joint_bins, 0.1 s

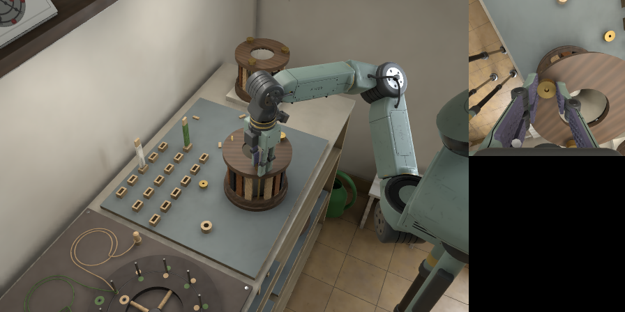R joints 54 123 -65 107 -50 100 168, 599 86 1068, 0 0 -100, 97 -23 0, 25. Torso joints 600. Base. Camera 182 762 1916, 42 -56 -72, -80 -59 0

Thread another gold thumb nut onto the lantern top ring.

125 122 131 128 124 133 112 85 128 128 128 128
